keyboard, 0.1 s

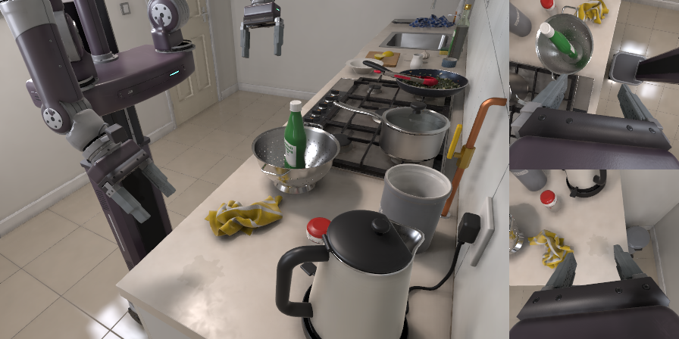R -214 380 467, 60 75 -25, -39 1 -92, 70. L 6 221 930, -8 91 -41, -88 13 46, 94. Camera 553, -3 56 83, 100 6 0

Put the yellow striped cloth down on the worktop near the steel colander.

R> a12 r5 s10 e1
